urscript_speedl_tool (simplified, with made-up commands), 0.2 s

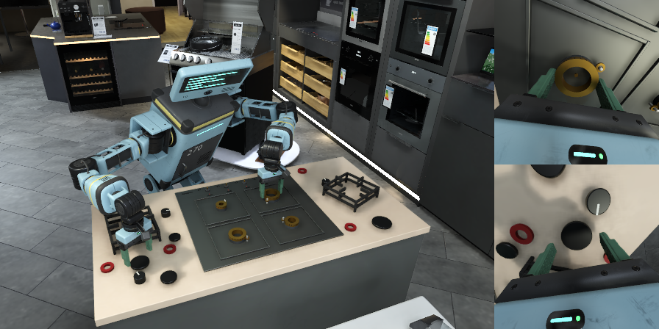R -368 896 972, -1 100 0, -58 -1 -81, 83. L 102 909 1369, 0 100 -1, -91 -1 -42, 76. Base. Camera 1812, 0 49 87, 100 0 0

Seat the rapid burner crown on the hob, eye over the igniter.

right: speedl(in_tool([0.000, 0.000, 0.000, 0.00, 0.00, 0.00]), a=5)
right: rq_move(62)
left: speedl(in_tool([0.000, -0.001, 0.009, 0.00, 0.00, 0.00]), a=5)
left: rq_move(107)
set_base([0.000, 0.000, 0.00])
